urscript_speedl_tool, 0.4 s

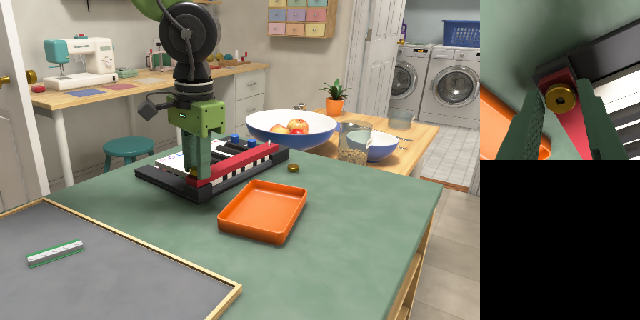R -74 269 597, 0 100 0, -63 0 78, 32. Camera 1158, 0 37 93, 100 -1 0

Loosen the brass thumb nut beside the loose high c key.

speedl(in_tool([0.000, 0.001, 0.000, 0.00, 0.00, 1.19]), a=5)
rq_move(218)
